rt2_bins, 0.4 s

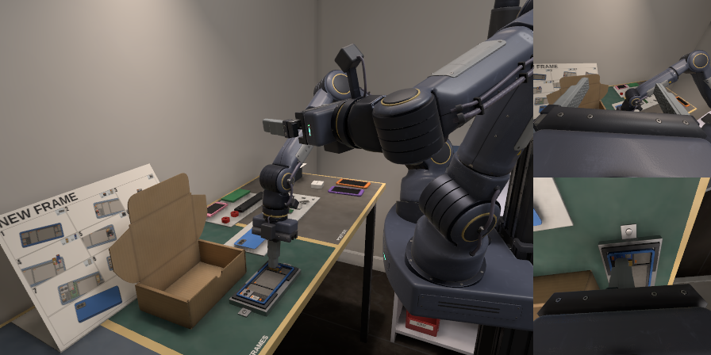R 459 121 34, 4 16 -99, -96 27 0, 0. L 349 315 448, 69 -72 -7, -71 -70 10, 110. Camera 243 918 549, 26 -91 -32, -97 -26 -4

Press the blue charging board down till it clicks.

0 129 117 147 124 129 137 176 128 128 128 128 128 128 0
